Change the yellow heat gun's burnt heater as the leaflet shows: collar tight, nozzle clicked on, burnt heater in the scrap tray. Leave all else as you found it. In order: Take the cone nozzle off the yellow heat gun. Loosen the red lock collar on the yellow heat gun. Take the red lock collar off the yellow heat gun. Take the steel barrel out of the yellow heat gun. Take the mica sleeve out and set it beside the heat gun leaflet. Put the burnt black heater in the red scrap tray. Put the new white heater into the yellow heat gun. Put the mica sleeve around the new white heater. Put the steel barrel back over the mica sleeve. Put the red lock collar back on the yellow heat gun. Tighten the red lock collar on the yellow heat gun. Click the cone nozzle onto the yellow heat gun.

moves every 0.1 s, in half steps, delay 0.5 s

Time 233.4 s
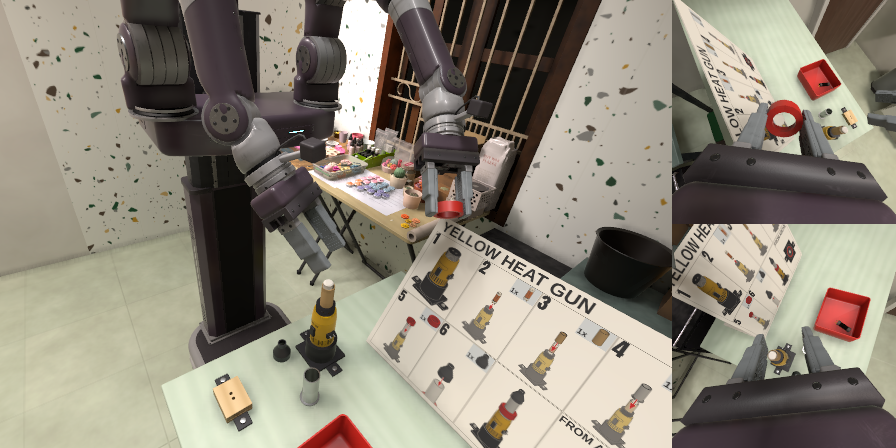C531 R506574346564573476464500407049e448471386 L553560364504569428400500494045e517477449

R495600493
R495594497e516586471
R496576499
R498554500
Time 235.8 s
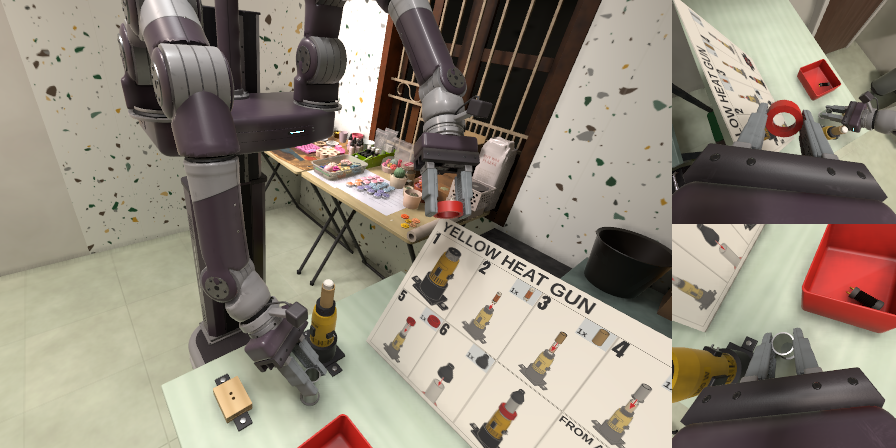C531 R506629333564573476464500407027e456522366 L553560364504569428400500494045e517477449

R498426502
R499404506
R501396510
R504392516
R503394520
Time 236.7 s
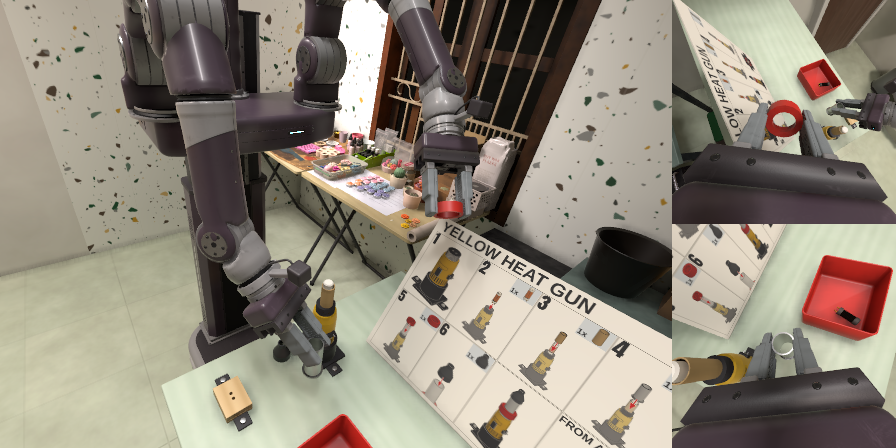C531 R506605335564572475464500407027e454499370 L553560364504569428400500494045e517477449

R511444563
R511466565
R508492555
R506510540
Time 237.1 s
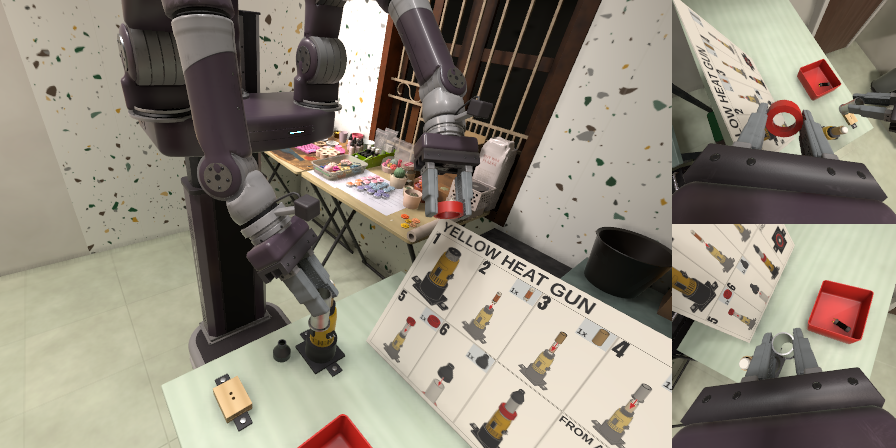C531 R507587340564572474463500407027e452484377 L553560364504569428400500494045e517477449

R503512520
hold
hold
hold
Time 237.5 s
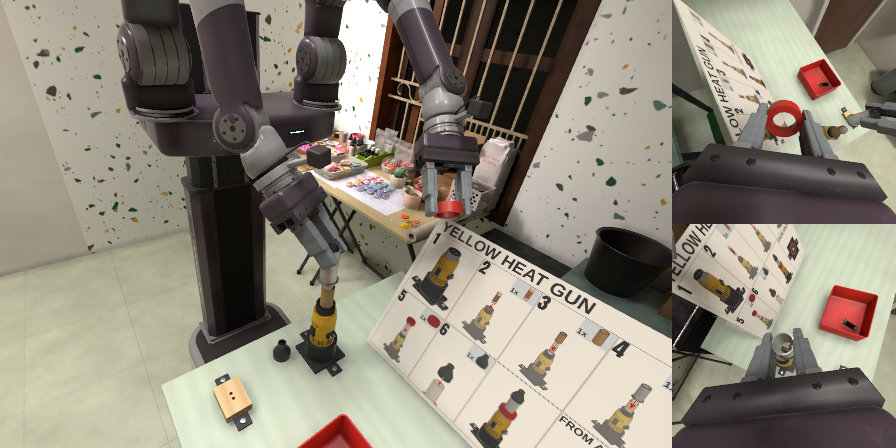C531 R509577352564572474463500407027e450473389 L553560364504569428400500494045e517477449

R498508502503500510500
R500518502506500517500
R504518499
R502512500501500504500
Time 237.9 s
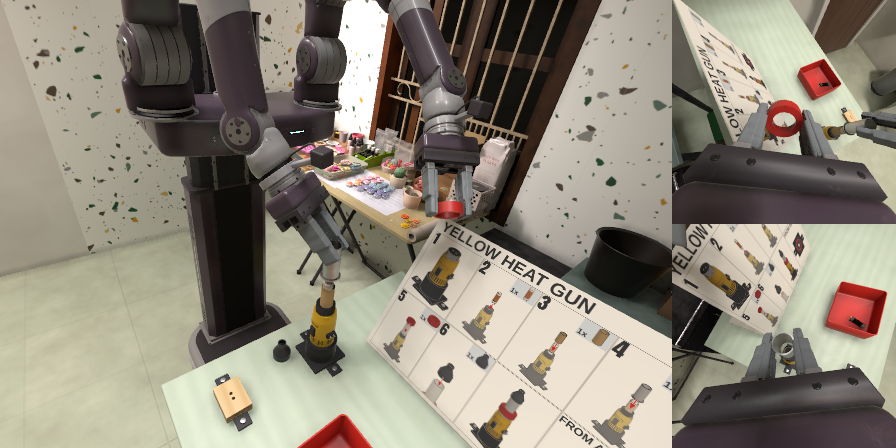C531 R510579356564573475464500407027e451474391 L553560364504569428400500494045e517477449

R498510502
R498508502
R498506502
R498504500
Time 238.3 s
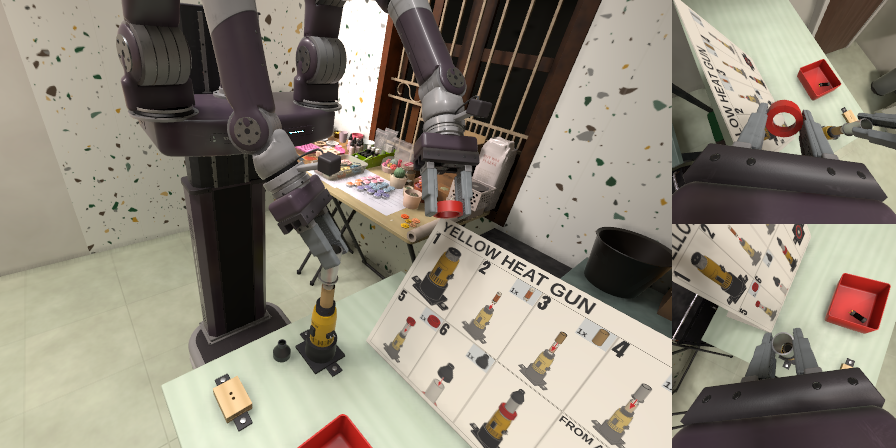C531 R510582356558578477464500407027e453475390 L553560364504569428400500494045e517477449

R496504501
R494502503
R495500505500500498500
R494500503497500494500
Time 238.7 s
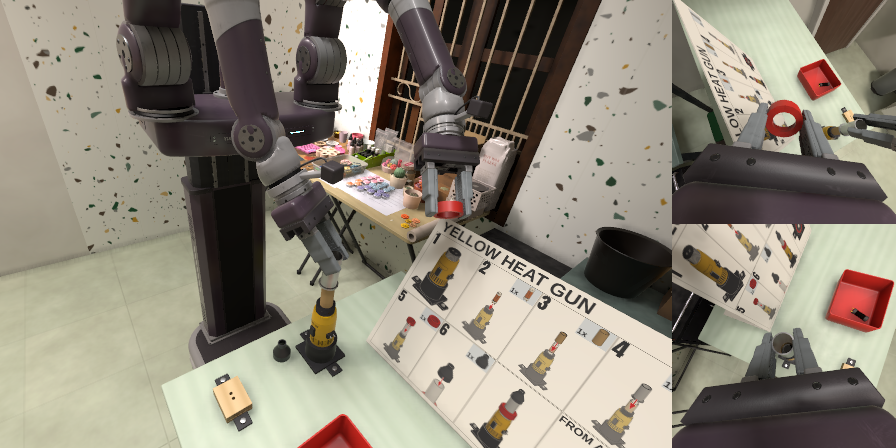C531 R510584356558578477464500407027e454476390 L553560364504569428400500494045e517477449

R496502503496500488500
R496502503496500486500
R496500503497500490500
hold
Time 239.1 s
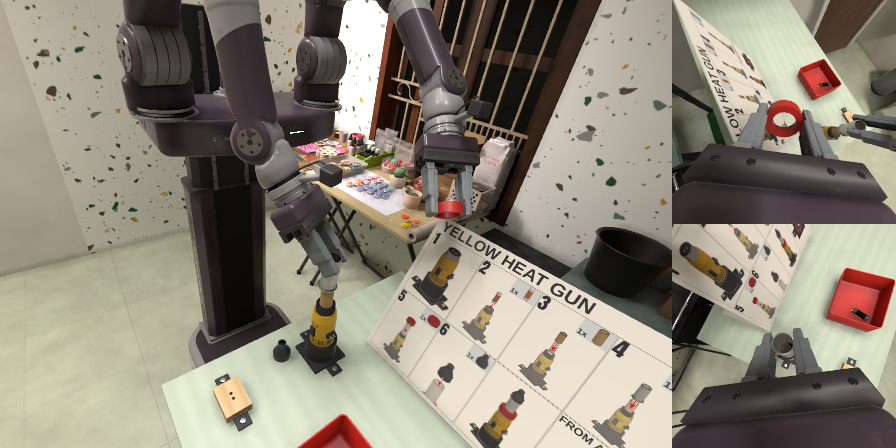C531 R510585356558578477464500407027e454477389 L553560364504569428400500494045e517477449

R498500502
hold
R500502502
R500518502
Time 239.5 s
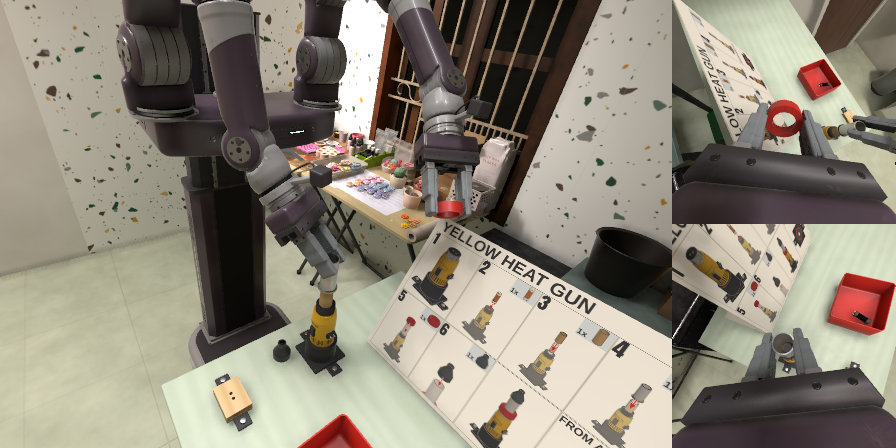C531 R509586356564573475464500407027e453479389 L553560364504569428400500494045e517477449

R498536500
R498540500
R498534502
R498518502
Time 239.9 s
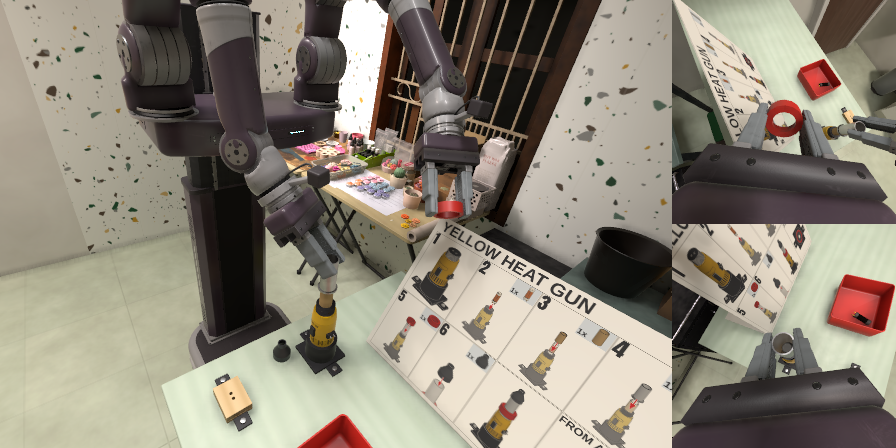C531 R509587356564572475464500407027e453480389 L553560364504569428400500494045e517477449

R496508503500500500524
hold
hold
hold
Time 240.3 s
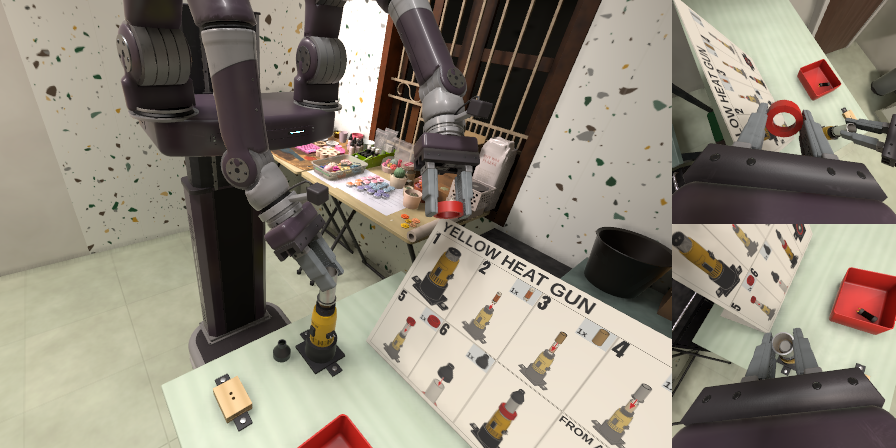C531 R509594356564572475464500407027e455485387 L553560364504569428400500494045e517477449

hold
hold
R498468502 L467506497514502500500
R496438501 L434514489528506498500
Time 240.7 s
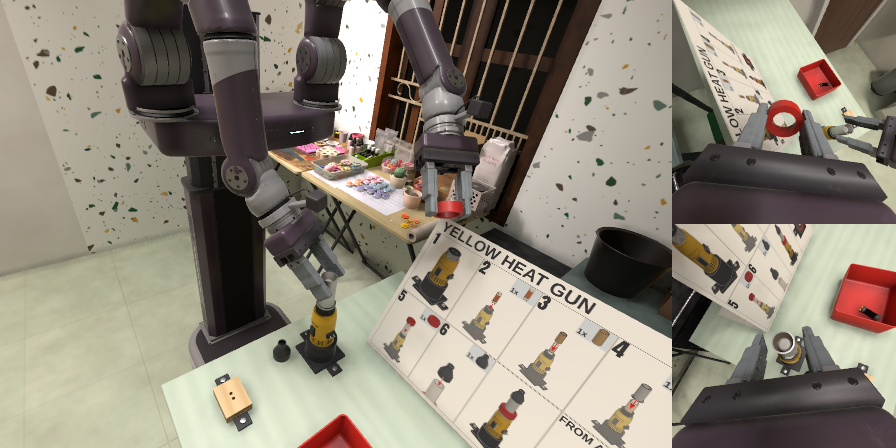C531 R509596356564572475464500407051e456488386 L553560364504569428400500494045e517477449

R483434496 L417518485534508497500
R470446490500500500503 L415520486534508497500
R455464484 L415524486534510499500
R443482480 L417526483534510499500
R430502478 L421528483534508499500
R422520475500500502503 L423530485534506497500
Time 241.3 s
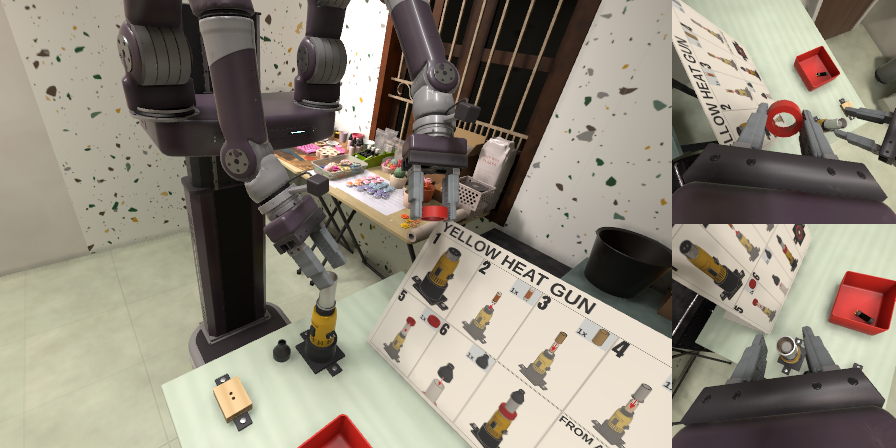C531 R509588356564572475464500407051e454483388 L544562363503578438400501497045e516473445

R422540475 L426534488534508497500
R426554478 L432542491532508498500
R437566481 L447550493532506499500
R447576483e478566445 L459554498532506499500
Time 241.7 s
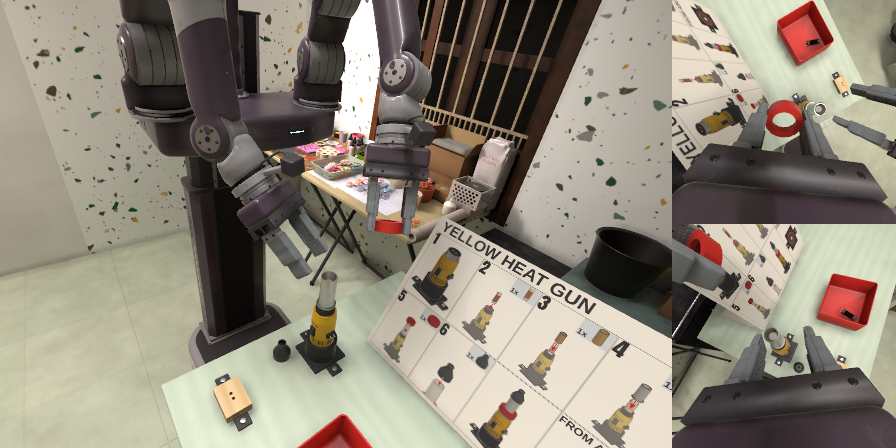C531 R499582352564572475464500407054e447475387 L526569359500592460400501504045e511467430

R460584487 L478552501524506499500
R469586492 L492544503512504500500
R480582499 L499526506504502501500
R488574502
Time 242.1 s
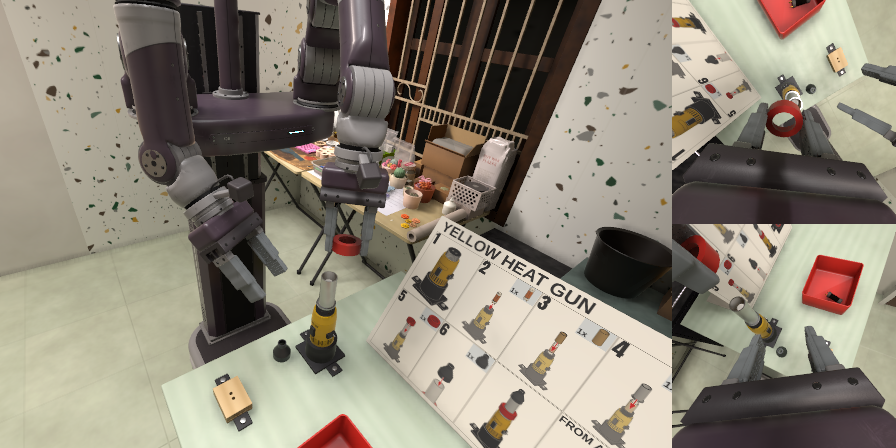C531 R483591347564573475464500407057e439481379 L511577356500599484400501510045e504474418

R494546503
hold
R500500502
hold
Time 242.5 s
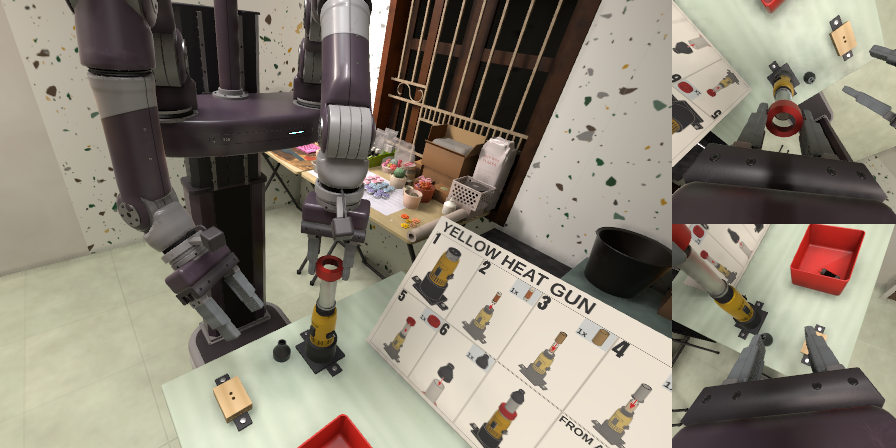C531 R475609343564573476464500407057e435496368 L507588355500600500401500513045e501487410

hold
hold
hold
R503498504
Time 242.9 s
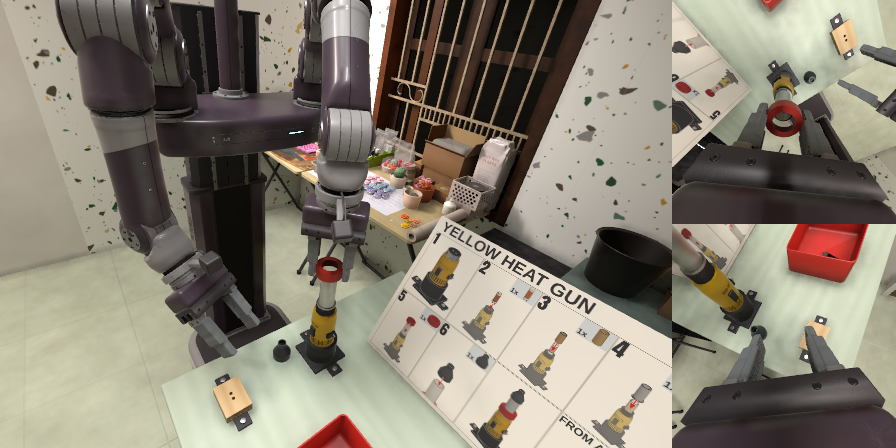C531 R473618343564573475464500407057e434507365 L507588356499600500401500514045e501487409

L503496504
hold
hold
hold
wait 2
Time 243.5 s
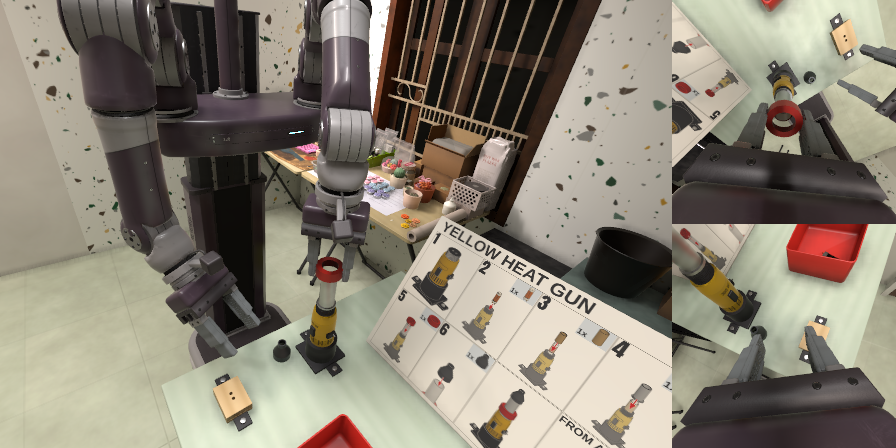C531 R474618343564573475464500407057e434507365 L507588356499600500401499514045e501487409

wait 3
L500506502492500499500
L500514500484500500500
L498512502486500502500
L501506504
L501506504
L500508502
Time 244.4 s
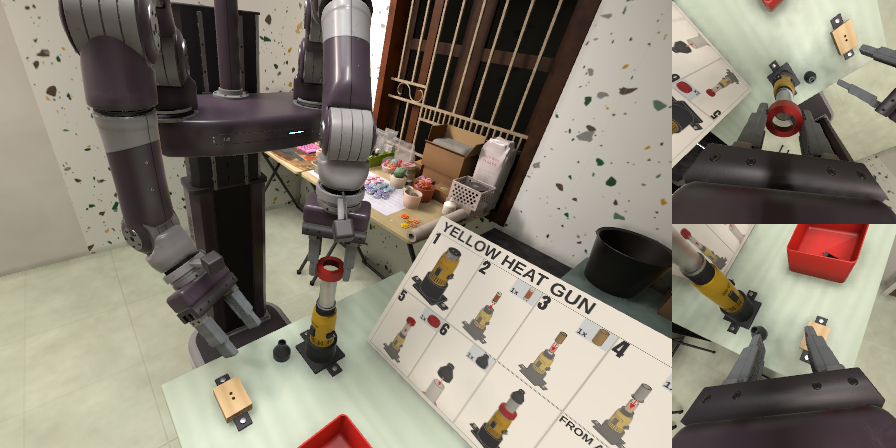C531 R474618343564573475464500407057e434507365 L507588356499600500401499513045e501487410

L500508502
L501506504
L500502502
L500500500
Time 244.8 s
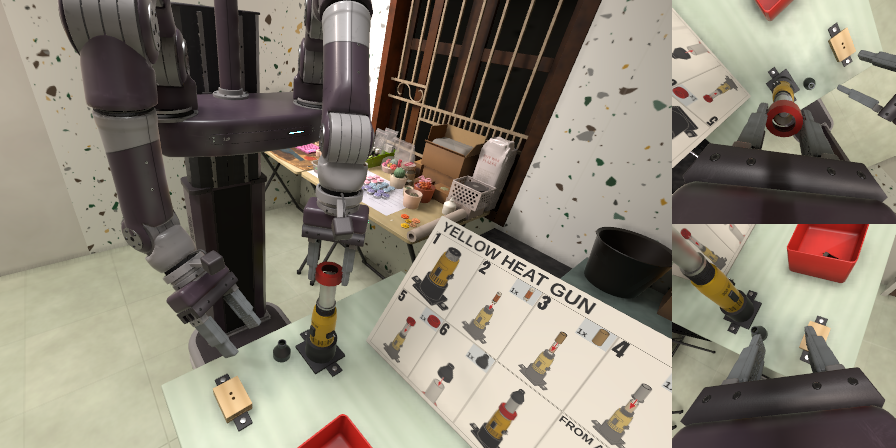C531 R474618343564573475464500407057e434507365 L507591356499600492401500514045e501486411

L500500500502500500500
L500500500506500499500
L500502502510500499500
L501506506514500498500
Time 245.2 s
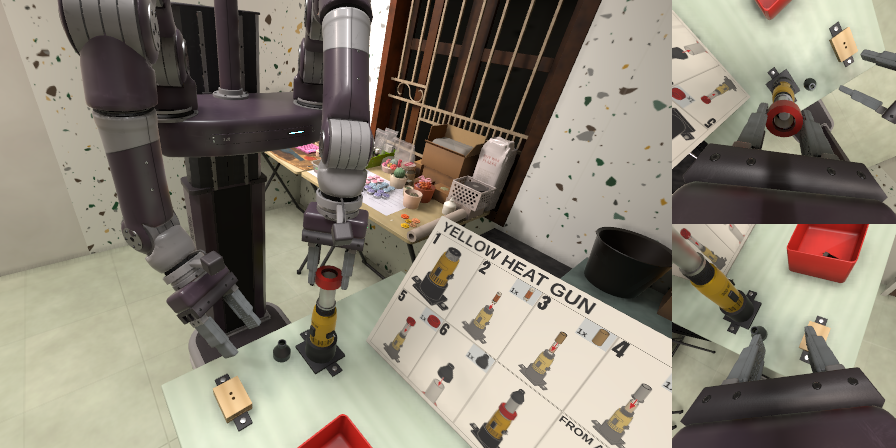C531 R474618343564573475464500407057e434507365 L507593356499600492401500513045e501488410

R500498502
hold
hold
hold
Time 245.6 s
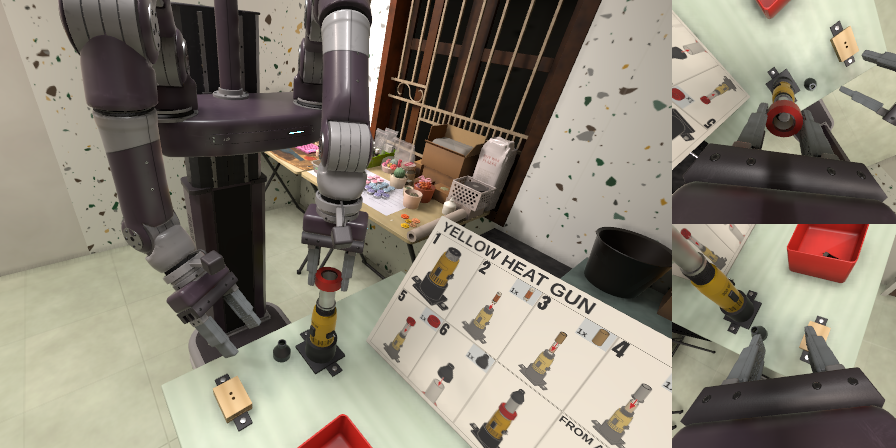C531 R474618343564573475464500407057e434507365 L507593355499600494401500513045e501489409

L501498504
L501508504
L501526504
L501538504
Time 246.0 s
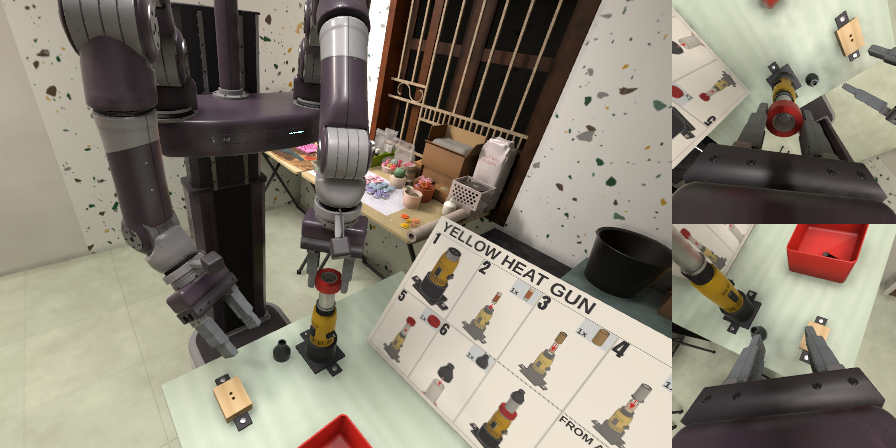C531 R474618343564573475464500407057e434507365 L507594355500600500401500513045e501492408

L501542504
L501538504
L500530502
L501520504
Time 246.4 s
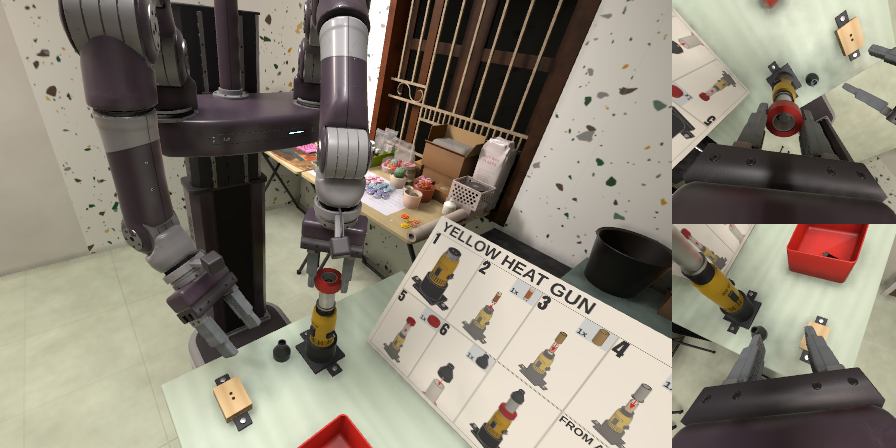C531 R474618343564573475464500407057e434507365 L507595356500600500401500513045e501492407

hold
hold
hold
L500500502500546500500
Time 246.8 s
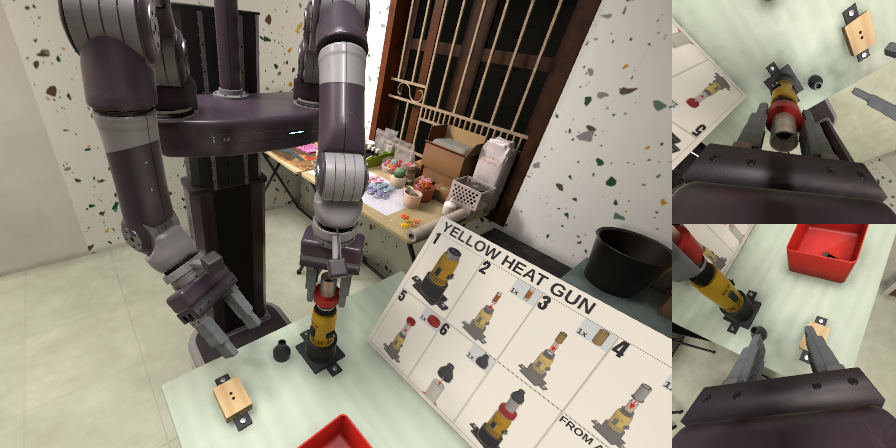C531 R474618343564573475464500407057e434507365 L507604356500600500401500513045e501498405

L500500502500592500500
L500500502500610502500
L500500502500610502500
L500500502502612502500
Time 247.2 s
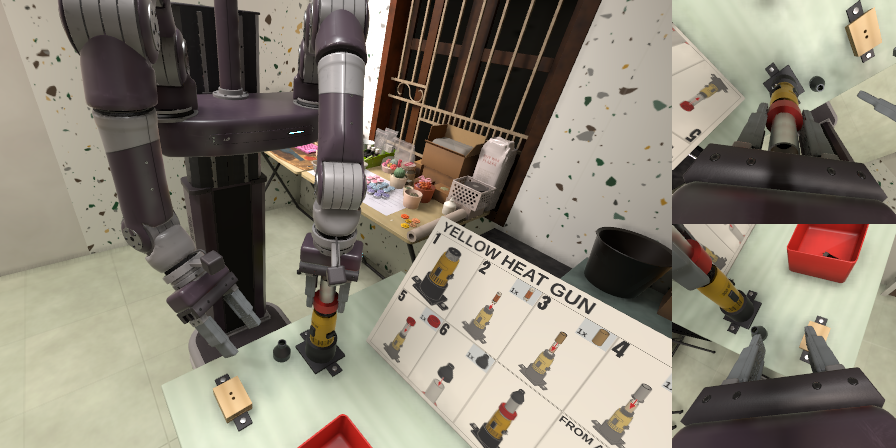C531 R474618343564573475464500407057e434507365 L507606356500600500401500513045e501500405

L500500502502610502500
L500500502502610502500
L500500502502612502500
L500500502502612502500
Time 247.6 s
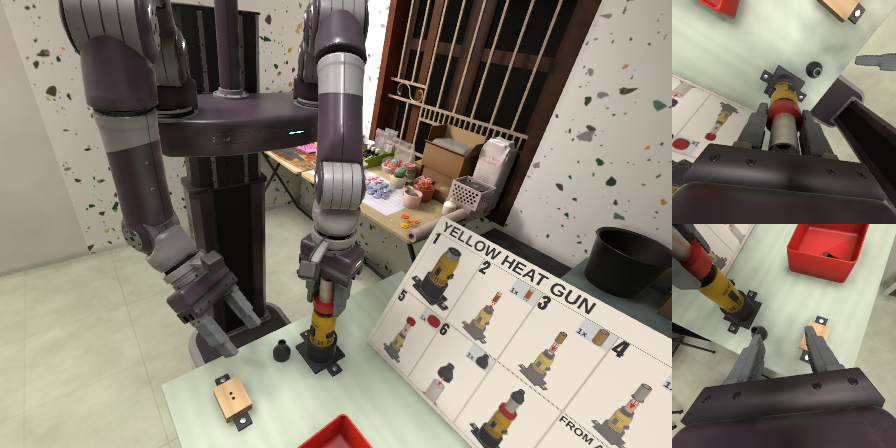C531 R474618343564573475464500407057e434507365 L507606356501600500421501562045e501500405

L500500502504610501500
L500500502504610501500
L500500502504610501500
L500500502502610502500
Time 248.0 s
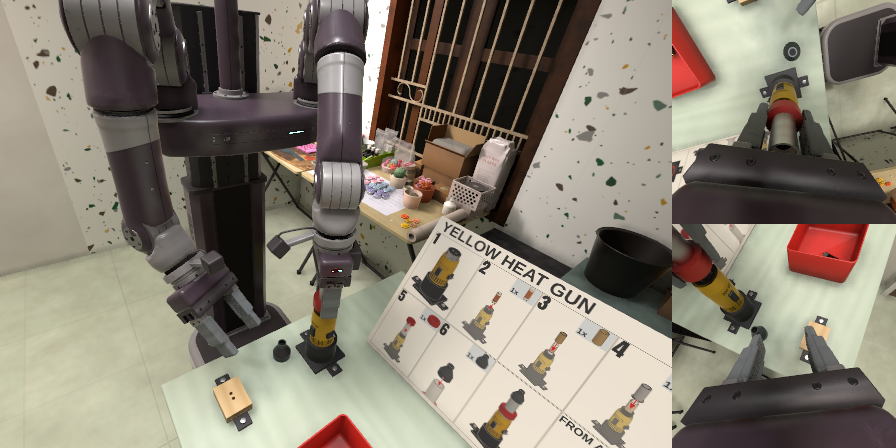C531 R474618343564573475464500407057e434507365 L507607356501600499492501600045e501500405

L500500502502610502500
L500500502502612500500
L500500502502612502500
L500500502502610502500
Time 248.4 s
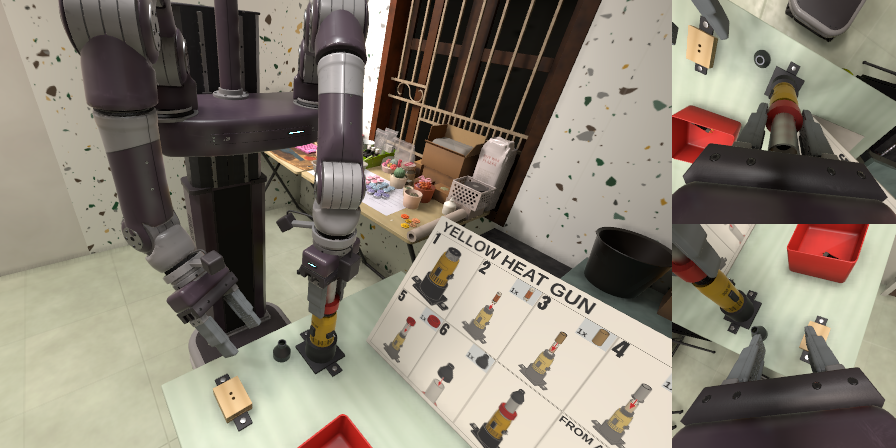C531 R474618343564573475464500407057e434507365 L507607356500600499567501574045e501501405

L500500502502610502500
L500500502502612502500
L500500502502612502500
L500500502502610502500
